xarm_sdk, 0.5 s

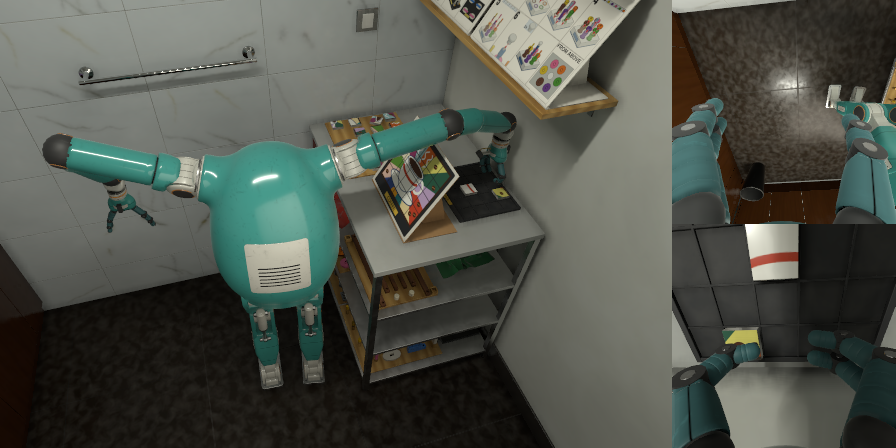R 186 -811 910, -5 0 -100, 99 14 -5, 47, tips 0 -33 130, 12 31 131, -12 32 131. L 223 520 812, 0 0 -100, 0 -100 0, 126, tips 0 75 145, 12 -74 147, -12 -74 147. Base. Camera -1109 -18 2109, 68 -11 -72, -15 -99 1
right.set_servo_cartesian([186.1, -811.4, 909.6, -177.1, -0.2, 98.1])
right.set_gripper_position(318)
right.move_thumb(0.0, -32.8, 130.2)
right.move_index(11.5, 31.4, 131.0)
right.move_middle(-11.5, 31.5, 131.0)
left.set_servo_cartesian([223.1, 519.8, 811.5, 179.9, 0.0, 0.1])
left.set_gripper_position(850)
left.move_thumb(0.0, 75.1, 145.5)
left.move_index(11.5, -74.1, 146.5)
left.move_middle(-11.5, -74.1, 146.5)
base.move(0.0, 0.0, 0.0)

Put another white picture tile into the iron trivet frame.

right.set_servo_cartesian([307.7, -728.3, 909.9, -177.9, -0.1, 100.3])
right.set_gripper_position(316)
right.move_thumb(0.0, -32.2, 130.2)
right.move_index(11.5, 31.1, 131.0)
right.move_middle(-11.5, 31.3, 131.0)
left.set_servo_cartesian([223.0, 519.7, 811.7, 179.9, -0.1, 0.1])
base.move(-0.1, -0.1, 0.0)
